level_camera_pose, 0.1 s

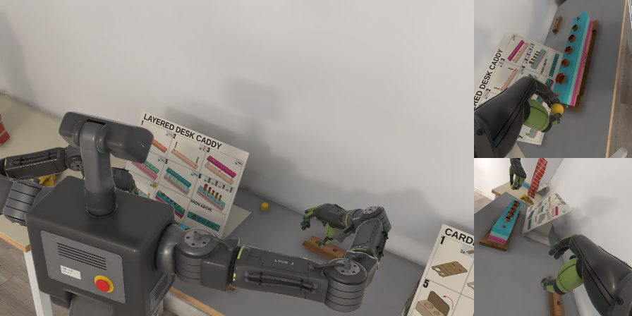R 265 1125 1282, -26 94 23, -59 -35 73, 50, tips 15 14 125, 24 80 126, 7 79 126, -10 40 66, -21 39 59. L -289 1158 1428, -1 99 16, -98 3 -21, 15, tips 15 -30 124, 24 -60 126, 6 -60 125, -10 -41 57, -22 -41 51. Base. Camera 1300, 3 57 82, 100 -4 0
R566781570474594523441465573050t500500500i500500500m500500500r500500500l500500500 L428789607499599516402503479015t500500500i500500500m500500500r500500500l500500500 B500500500

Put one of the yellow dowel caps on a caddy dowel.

R567781571473594523441465573050t501499500i500501500m500501500r500500499 L437788611497599516404502471001t503478492i498512495m499511495r499500500
